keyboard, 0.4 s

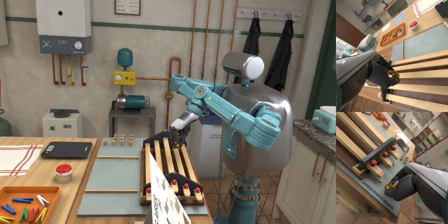R 107 592 1393, 0 100 0, -99 0 -15, 5, tips 16 33 123, 15 62 124, 7 43 66. L 67 465 1021, 0 100 0, 78 0 63, 7, tips 15 -32 124, 15 -64 125, 7 -45 63. Base. Camera 1516, 2 31 95, 100 -6 0

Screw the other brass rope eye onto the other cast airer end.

R> a16 r30 w7 q15 x5 thumb -1 -7 3 index -1 6 3 middle 0 1 -3 L> x7 thumb 0 -6 -2 index 1 5 -2
